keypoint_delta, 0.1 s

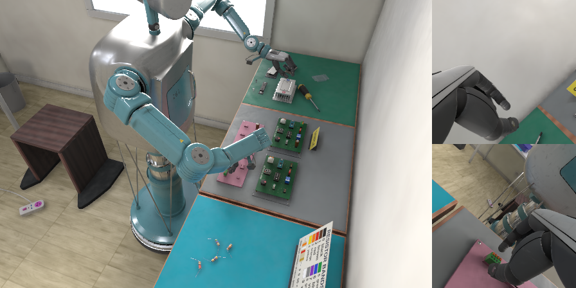R 34 996 834, -5 100 2, -93 -6 35, 12, tips 15 28 124, 16 66 125, 6 44 74. L 329 859 1277, 52 80 -30, -69 60 39, 7, tips 15 -31 124, 15 -63 125, 6 -44 74. Base. Camera 1020, 0 72 70, 100 0 0

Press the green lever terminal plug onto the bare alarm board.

R500506500496500502504500498t500500500i499500500m500500499 L500500500497502502503497498t500499500i500500500m500500500 B500500500
